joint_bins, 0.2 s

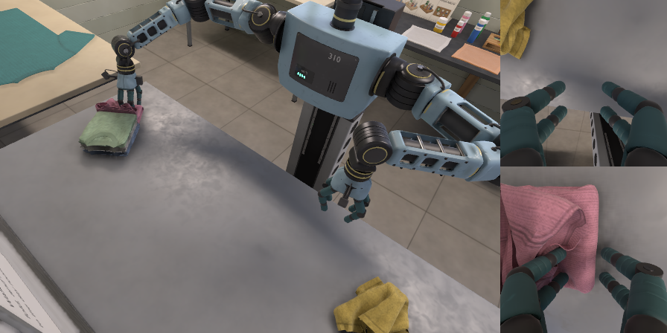R joints 44 89 -68 74 -73 61 -58, 394 -593 24, 16 12 -98, -79 -59 -20, 41, tips 19 -29 131, 19 29 131, -19 29 131, -19 -29 131. L joints 85 74 -81 129 -89 94 -25, 372 258 166, 0 0 -100, 17 -99 0, 44, tips 18 30 131, 19 -30 131, -19 -30 131, -19 31 131. Torso joints 679. Base. Camera 888 328 787, -56 -38 -74, -64 77 9

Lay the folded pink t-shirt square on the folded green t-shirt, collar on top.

128 126 128 126 128 128 127 95 128 128 128 128 128 128 128 128 128 128 128 128 128 128 128 128 128 128 128 100 128 128 128 128 128 128 128 128 128 128 128 128 128 128 128 128
